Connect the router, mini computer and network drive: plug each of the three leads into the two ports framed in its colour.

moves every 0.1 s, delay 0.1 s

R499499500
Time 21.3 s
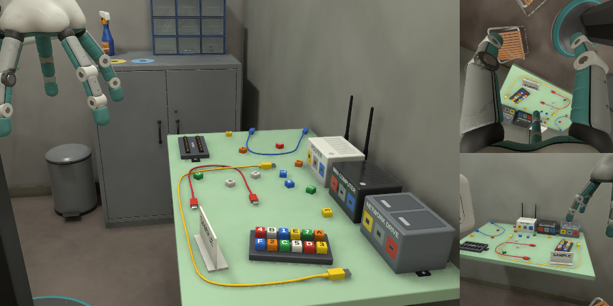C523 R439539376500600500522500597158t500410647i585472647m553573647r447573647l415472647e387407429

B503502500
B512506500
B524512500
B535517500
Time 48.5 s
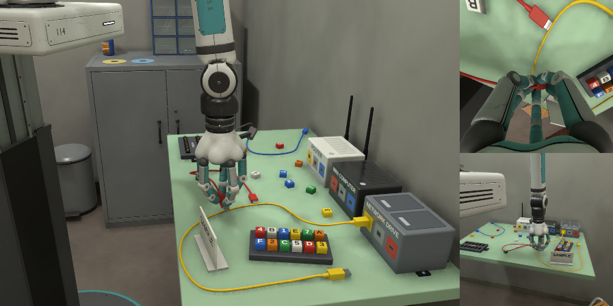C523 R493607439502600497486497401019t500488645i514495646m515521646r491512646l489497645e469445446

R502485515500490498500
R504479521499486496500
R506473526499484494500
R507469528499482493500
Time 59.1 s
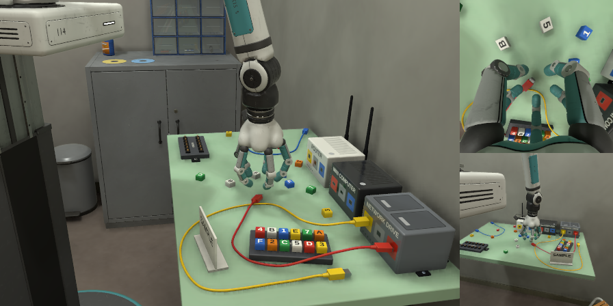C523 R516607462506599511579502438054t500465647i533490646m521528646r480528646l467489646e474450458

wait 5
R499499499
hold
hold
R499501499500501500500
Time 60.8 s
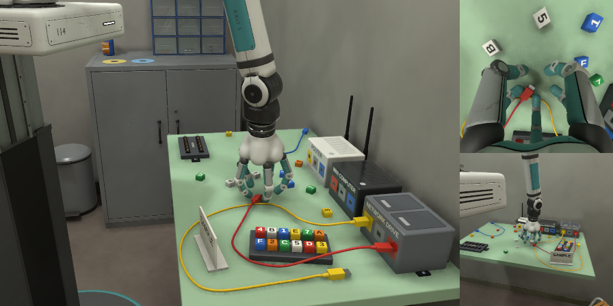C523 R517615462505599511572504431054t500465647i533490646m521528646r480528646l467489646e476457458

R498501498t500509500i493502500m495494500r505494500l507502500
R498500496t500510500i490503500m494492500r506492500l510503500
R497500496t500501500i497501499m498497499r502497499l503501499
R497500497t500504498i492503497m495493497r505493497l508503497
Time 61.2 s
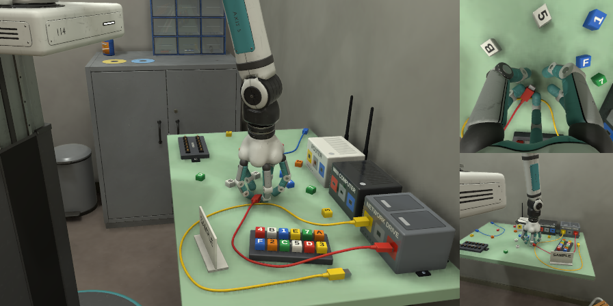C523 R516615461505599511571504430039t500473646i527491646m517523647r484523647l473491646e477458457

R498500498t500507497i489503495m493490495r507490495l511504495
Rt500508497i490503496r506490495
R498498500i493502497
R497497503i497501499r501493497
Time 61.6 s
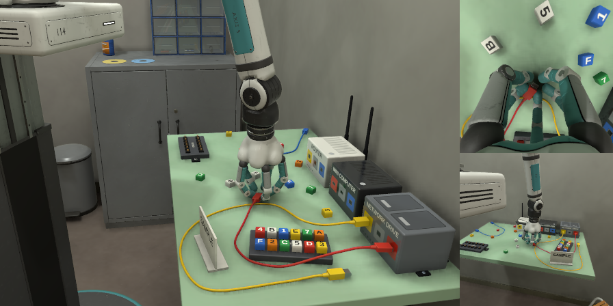C523 R516616461505599511572504430022t500480644i517494642m510514643r491518644l481491644e477458457

R496497507
R494498511
R494499514
R494499515t500502500i499501500m499499500r501492498l505506498
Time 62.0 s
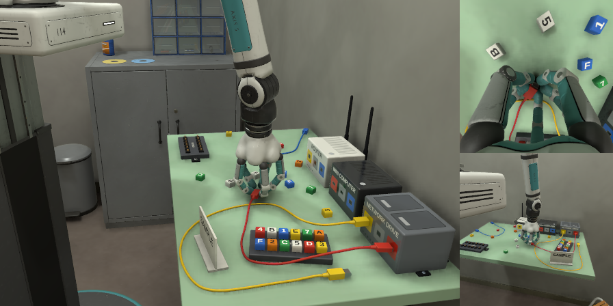C523 R515615464505599511571504430019t500482643i514495641m509512642r492518643l482490643e476457459

R494499513
R495500509i498501500m499499500l506506498
R497500505m499499500r501493497
R499500502t500496501i504498502m503503502r498497499l501504499
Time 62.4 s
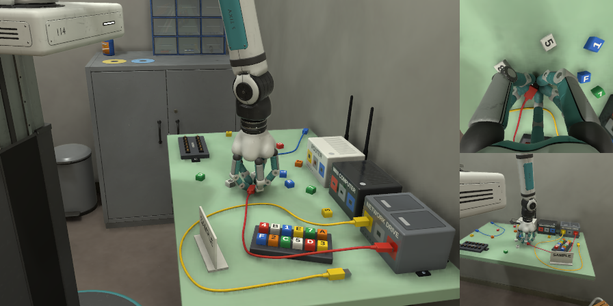C523 R513615469505599511571504430016t500484643i513496641m508511642r494517644l482490644e476456463

R500499501t500488503i514495504m508511504r492506502l491501501
R500498501t500483504i519494505m512516505r488511503l485499503
R500498502t500486502i516495503m510514503r488511502l485498502
R500497502t500492501r490507501
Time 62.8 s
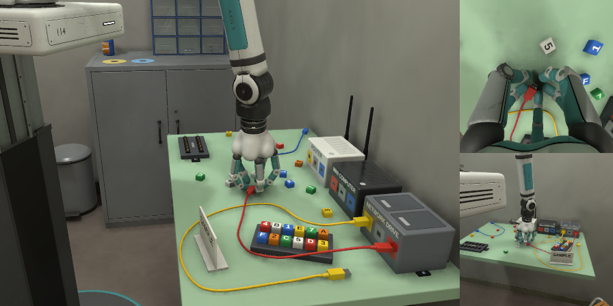C523 R513615470505599511571504430035t500473646i523492645m514519645r488522646l475491646e476456463

R500496501r495502500l496499500
R499491500r498500500
R498486499t500502500i499500500m499499500r501499500l502501500
R496488495499500500500t500505500i496501500m498497500r503496500l505501500
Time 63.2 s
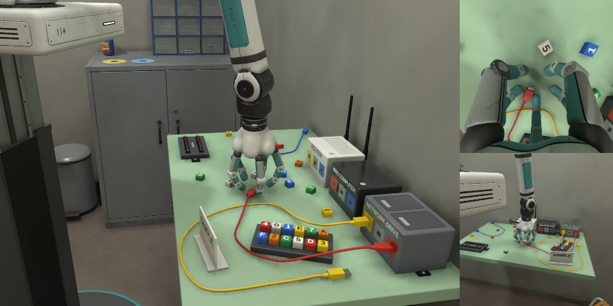C523 R513613471505599511571504430053t500465647i532490646m520528646r479528646l467489647e476455464

R494494490497499501500
R493496486497498502500t500502499i498501499r502498499l503501499
R492495484497498502500t500505498i493502497m495494497r504494497l507503497
R492495485497498501500t500501500i500500501m499500500r500499500l501501500
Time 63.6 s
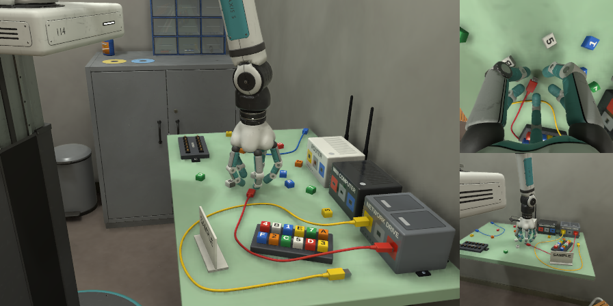C523 R511610467504600508572503431045t500470646i529491646m518525646r482525646l471490646e474452463

R493496488497499501500t500503499i497501499m498497499r502497499l504501499
R495498493t500505499i494502498m497495498r504495498l507502498
R498499497t500498501i502500501m501501501r499501501l498499501
Rm502503502r498503502
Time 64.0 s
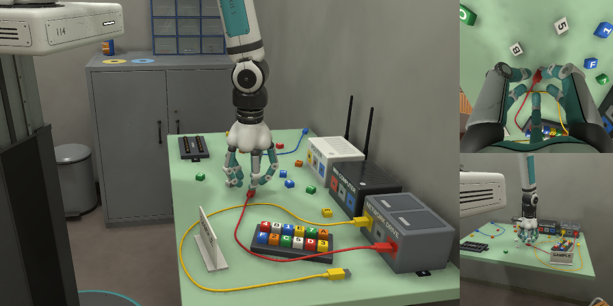C523 R509609462502600505574502432037t500474645i525492645m515521645r484521645l476492645e474450461

hold
Ri502499501
hold
R499499499500499500500
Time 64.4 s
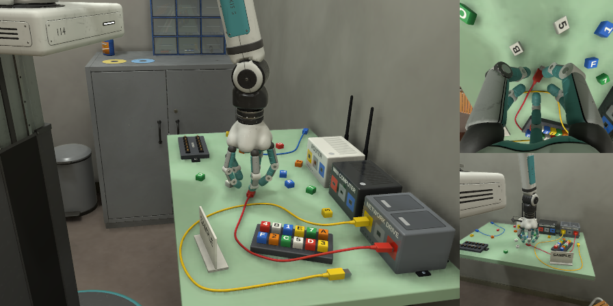C523 R509609462502600505574502432043t500470647i528491647m517524647r482524646l472491646e474450461

R499502498500498500500
R500505496500497500500
R501509495500495500500
R501511496500493500500
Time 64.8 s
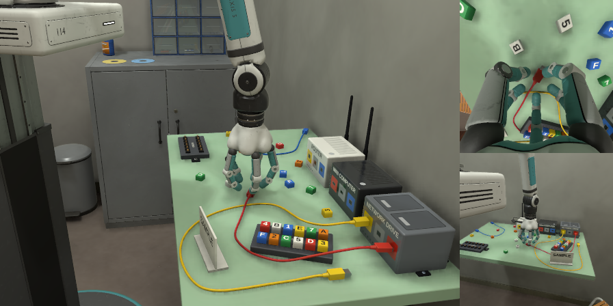C523 R509610461502600505576502435044t500470647i529491647m517524647r482524647l472491646e474451460

R500511498500492500500
R499509499500492499500
R498506499500494499500
R499502499500496500500t500502500i498501500m499498500r501499500l501500500
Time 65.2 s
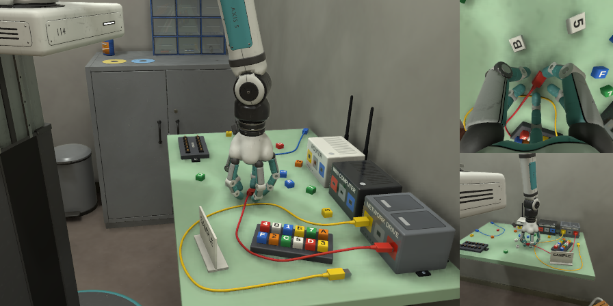C523 R510615461501600505583501444044t500470647i529491647m517524647r482524647l472491646e476456459

R499501499t500505500i499500500m497495500r503496500l505502500
R499501499499500500500t500509500i500499500m495493500r505493500l508503500
R498501499498500500500t500510500i500499500m494491500r506491500l510503500
Rt500511500m494491500r507491500l511503500
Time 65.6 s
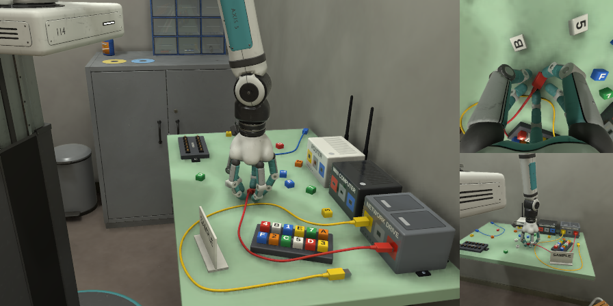C523 R510615461501600504584501446032t500477647i529490646m514519647r486520647l477493647e476456459

R498500499499500501500t500501499i495502499m498497498r502498498l502501498
Rt500500497i491503497m497497495r502497496l504501496
R499500500498500500500t500500497i491503497m498497495r502498496l503501496
Rt500508498i487504497m494492497r506492497l509503497
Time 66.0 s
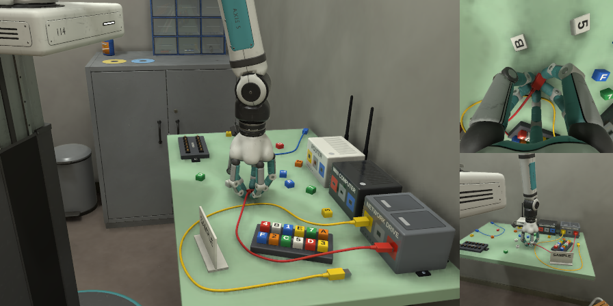C523 R510615461501600503584501446019t500481645i525492645m510513644r489514645l483494644e476456460

Rt500507499i488504497m495493498
R498500499500501500500r506493497
R498500499501501500500t500506497i488504495m495492495r507492494l511503494
hold
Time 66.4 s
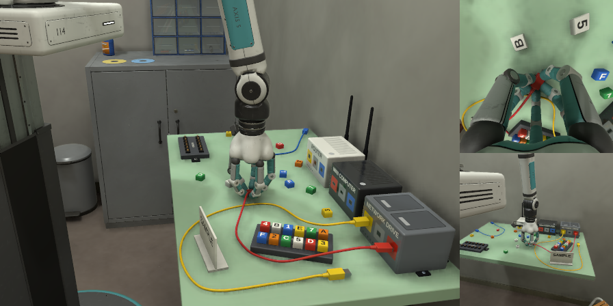C523 R510615461501600502584500446015t500484645i522492645m508512645r490513646l484495646e476456460

Rt500507496m494491494r508491493l512503493
R499501500500500500500t500508496i489504496m493490493r508490493l512503493
Rt500508495i488504495m492489492l513504492
Rt500509495i487505495m492488492r509489492l514504492
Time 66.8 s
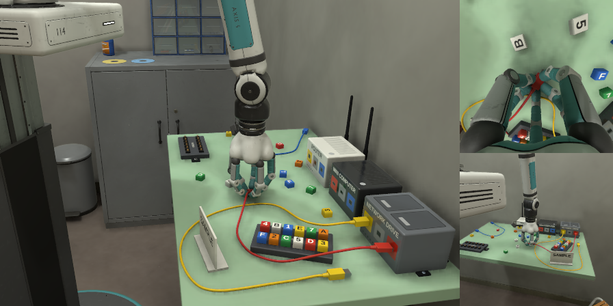C523 R510615461501600503584501446014t500485645i521493645m508512645r490513645l484495645e476456460

Rt500510494i486505494m491487491r510488491l515504491
hold
hold
Ri485503493m491487490r511488491l516505491
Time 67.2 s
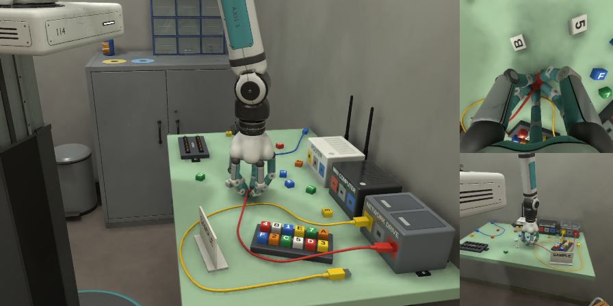C523 R510615461501600503584501446014t500485645i521494645m508512645r490512645l485496645e476456460

hold
R498501499
R498499499
R498493499
R497485498499502499500i483505491m491488491r510488491l515504491
R497477494499505497500
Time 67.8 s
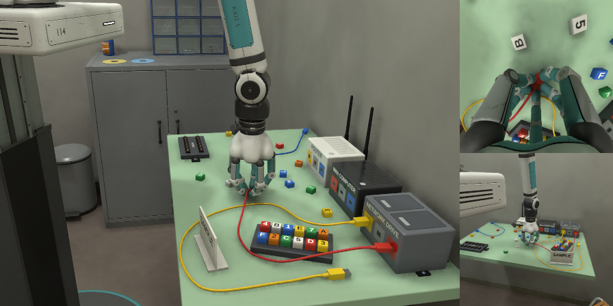C523 R510614461501600503584501446014t500485645i522494645m508511645r491512645l485496645e476455460

R497470488499508495500
R496465481499511494500
R496463476499513493500
R495462473499515492500
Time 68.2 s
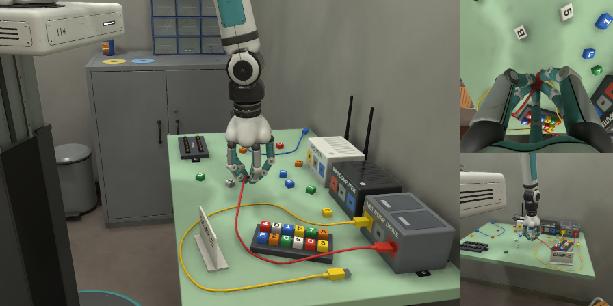C523 R509602456508600501577495437014t500485645i522494645m508511645r491512645l485495645e470443458

R495461472499516491500
R495459471499515491500
R495459472499515490500
R497458474499515489500
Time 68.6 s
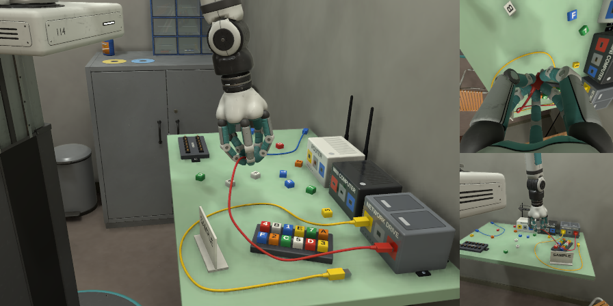C523 R508585444521598497560485421014t500485645i522494645m508511645r491512645l485495645e458428452

R498457476499514488500
R499457477500513487500
R502456481500512486500
R506457487501510486500
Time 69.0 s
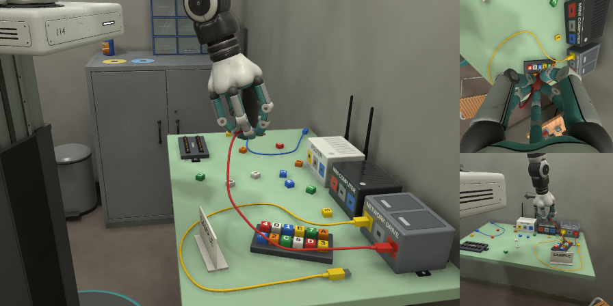C523 R508566434537593490538475411014t500485645i522494645m508511645r491512645l485495645e443416451

R511459495501508486500
R516467503502505487500
R520478513503503489500
R523492520504501491500
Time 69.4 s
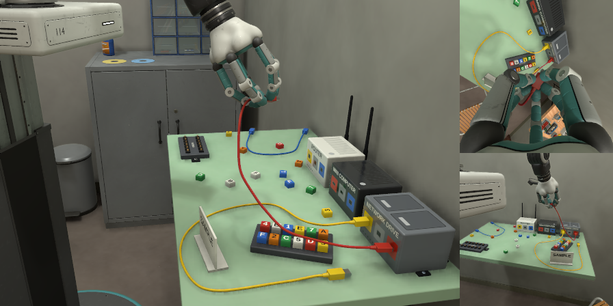C523 R514549431554583487521471407014t500485645i522494645m508511645r490512645l485495645e431408453

R526505525505500493500
R525517525506500495500
R523526524507500497500
R520534522508501498500
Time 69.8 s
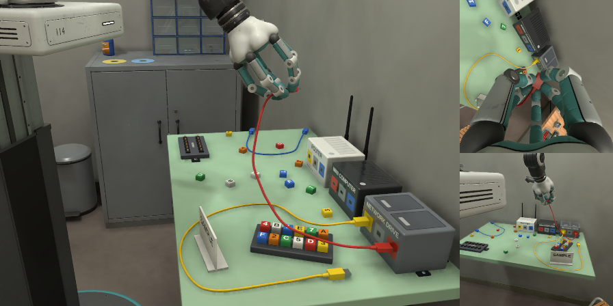C523 R525550442562578492517476404014t500485645i522494645m508511645r490512645l485495645e438412456

R517538520508502498500
R515541516509503498500
R514543514509503499500
R513544511509503499500
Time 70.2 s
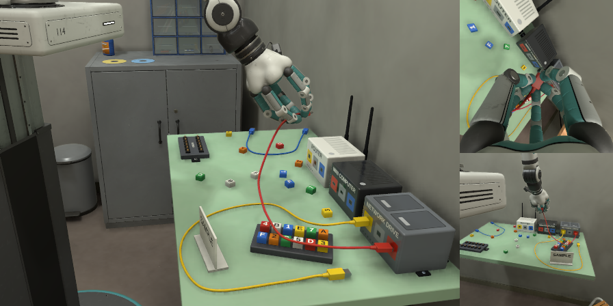C523 R533566451564577499514488402014t500485645i522494645m508511645r490512645l485495645e455424456

R511545508509504499500
R510546506509505499500
R509546505509506498500
R509544504510506497500
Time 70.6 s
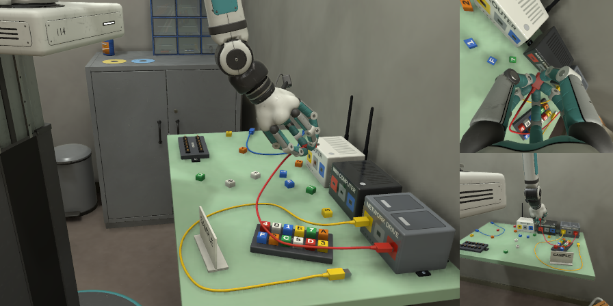C523 R539587455564576505507501400014t500485645i522494645m508511645r491512645l485495645e469441455

R510541503510505497500
R509535502509505497500
R508526502508505497500
R506516501506503497500
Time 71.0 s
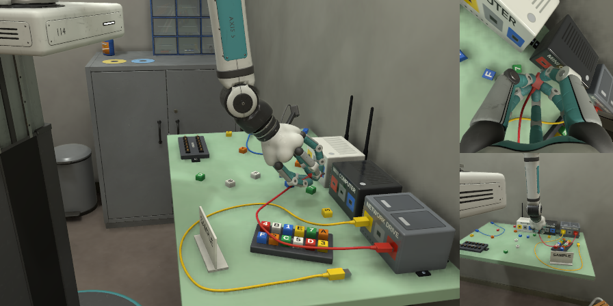C523 R544605457568573510499515401014t500485645i522494645m508511645r491512645l485495645e477460454

R504509500504502498500
R502504500502501498500
R500501500501501499500
hold
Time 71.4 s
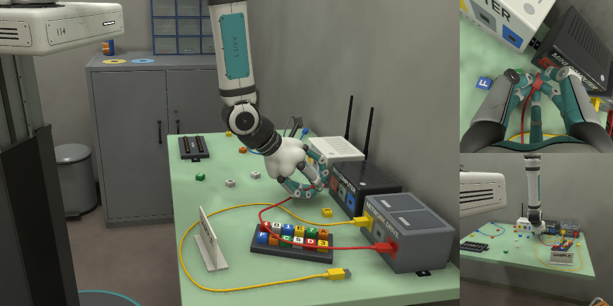C523 R547610458570570513496522402014t500485645i522494645m508511645r491512645l485495645e479467453

hold
R503500499501500500500
R506501499502500500500
R507501499
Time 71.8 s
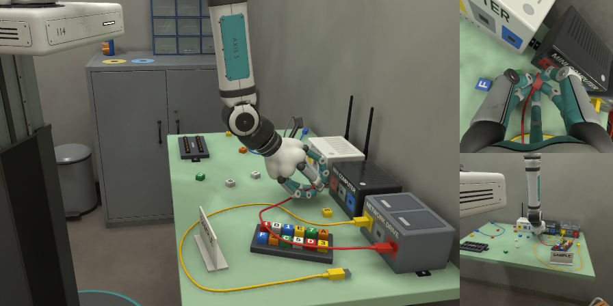C523 R547611458571570513496523403014t500485645i522494645m508511645r491512645l485495645e479468453

R506499500
R505498501
R503499501
R503499500
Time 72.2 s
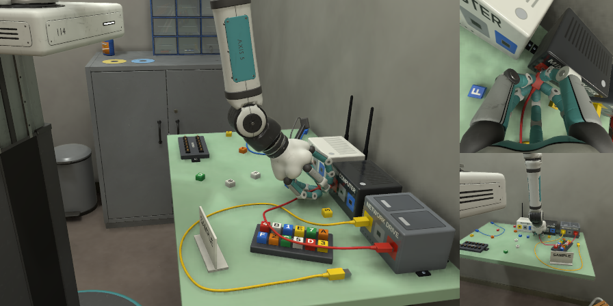C523 R550611458570570514496524403014t500485645i521494645m508511645r490512645l485495645e479469453

R503499500500500499500
R502498500500500497500
R500496499500500496500
R500495499500500495500
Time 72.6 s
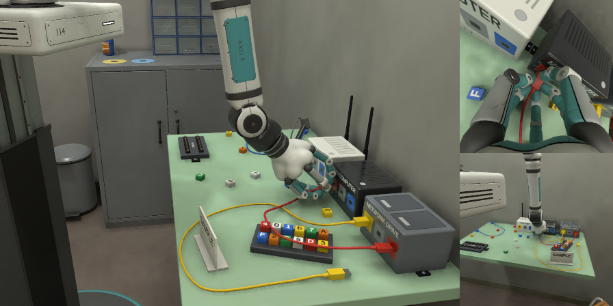C523 R551611458572569514496524403014t500485645i521494645m508512645r490512645l485496645e479470453

R499494499500500494500
R499493499501500494500
R500493499501500495500
R502495500i494502497m491487491
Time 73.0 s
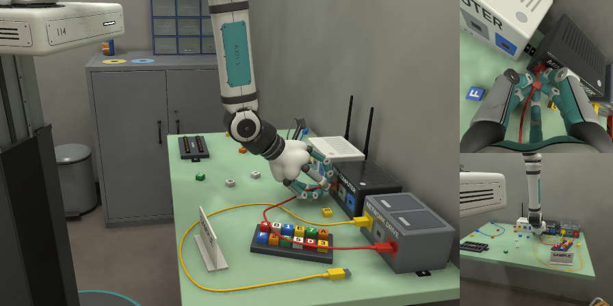C523 R550610458576564514497524403013t500485645i515496642m508512645r490511644l485496644e480471452

R504497501500500498500i498500500m490487490r509489492l514504492
R506497501
R507496501
R509495501
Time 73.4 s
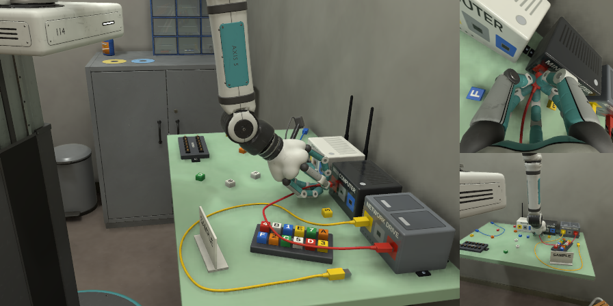C523 R550609458577562514498524403013t500485645i512497641m509512645r491511644l486496644e480471452

R510495501t500511494i500500501m489487490
R511495501
R512495502t500510495i493502497m491488491
hold
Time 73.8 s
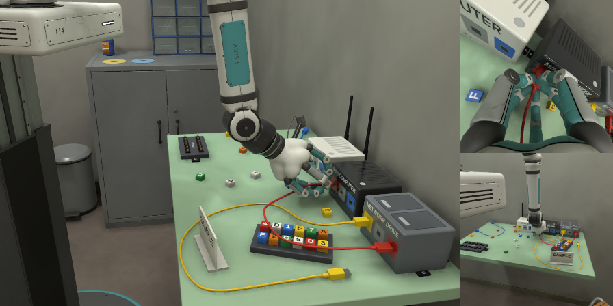C523 R551609458577563514497524403013t500485645i513496642m508512645r490511644l486497644e480471453

hold
R508496501
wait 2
R507497501
R505497500t500507496i496501498m493490494r508492495l511502495
R503498500t500503499i498500499m498497498r503497499l504501499
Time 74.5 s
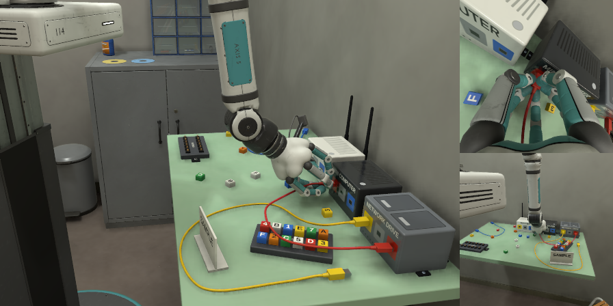C523 R552609459577563514498524403013t500485645i512497642m508512645r490511644l485497644e480471453

R501498500t500499500i501500500m500501500r499500500l499500500
R499498500
R496498499m500500499r500501499
R493495499499499501500t500499499i502499500m501500499r500501499l500499499
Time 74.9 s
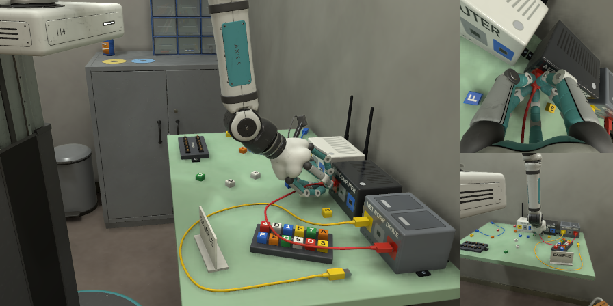C523 R552608459577562514498524403017t500484646i512497642m509514646r488512645l484497645e480471453

R491491499498499502500t500497499i503499500m502502499r499502499l498499499
R489485498496499504500t500492500i509497502m506507500r496507501l493497501
R487481498495499506500t500488501i514495504m508510501r493512502l487495502
R487478501494498507500i513495503r493512502l489495502
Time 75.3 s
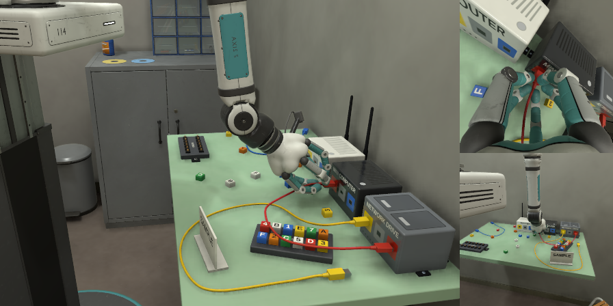C523 R549605458575565513499521402023t500480645i516495642m511516645r487515644l481496644e479465453

R486479506493497508500t500494501i509497503m504505501r497506502l494497502
R486483515493495509500i504499502l498498501
R486488526493493509500
R487492536493491509500
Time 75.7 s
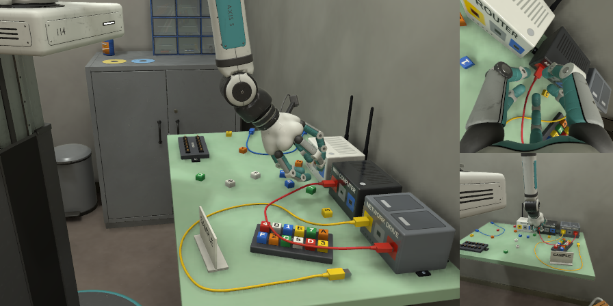C523 R543597461567574509502511401044t500470646i528491646m517524646r482525647l471491647e474452457

R487495543494489509500
R487498547494487509500
R487500549494486508500
R487500550494487507500
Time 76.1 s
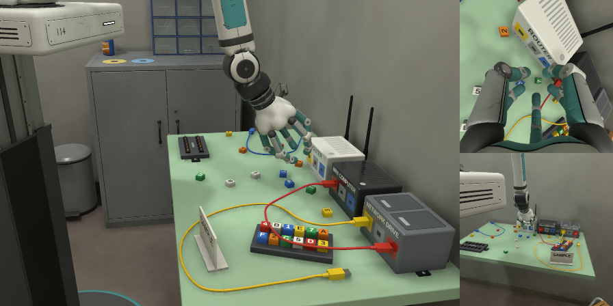C523 R537596479554583511517502401044t500470647i529491647m517524646r482524647l471491647e472446470

R487500551495487507500
R487500551495486507500
R487500551495486507500
R487500551496486506500
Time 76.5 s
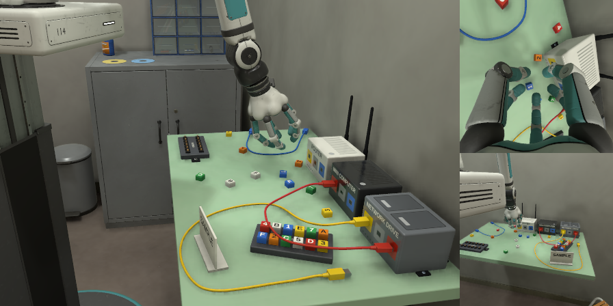C523 R532596502543589513536496407044t500470647i529491647m517524646r482524647l471491647e469445484

R487501551496486506500
R487501551496487505500
R486500552496487505500
R485500552497487505500
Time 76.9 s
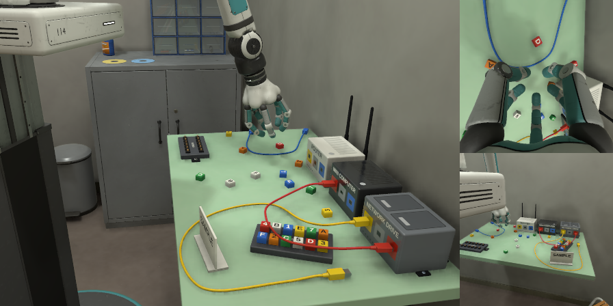C523 R526597524532594514555494417044t500470647i529491647m517524646r482524647l472491647e465447496

R486500552497487505500
R487500551498487505500
R487501550498488504500
R487503547498489504500
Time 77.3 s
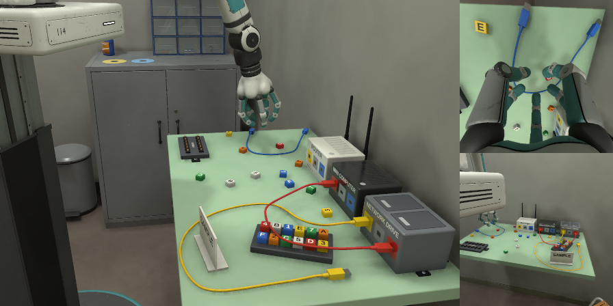C523 R520598547522597514571494429044t500470647i529491647m517524646r482524647l472491647e461451508

R489504543499489505500
R492509533499491506500
R494515522498493506500
R496516512498495506500
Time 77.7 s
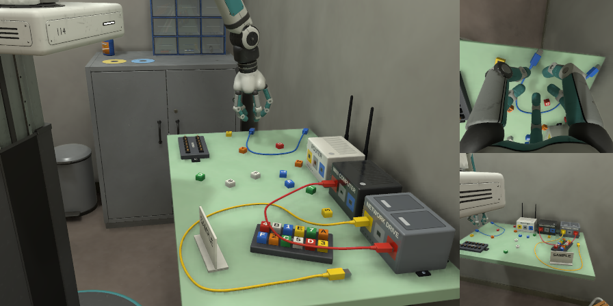C523 R516601565512598514581498441044t500470647i529491647m517524646r482524647l472491647e459459517

R498514507499497505500
R499510502500498503500
R499507500500499502500
R499503499
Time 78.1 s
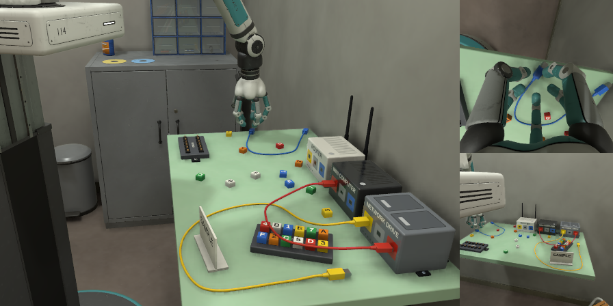C523 R514607569504599512584503446044t500470647i529491647m517524646r482524647l472491647e460468519

hold
hold
hold
R499501500
R500505500
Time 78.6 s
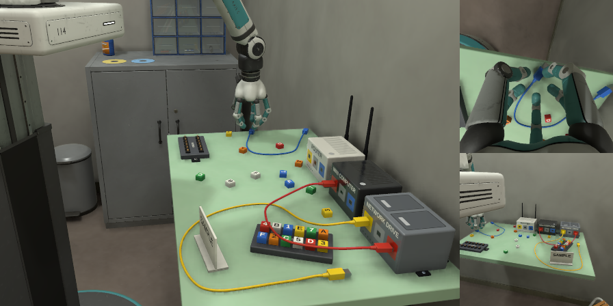C523 R514609569503599512584504446044t500470647i529491647m517524646r482524647l472491647e460469519

R500509500500499500500
R500511499
R499511499
R499508499
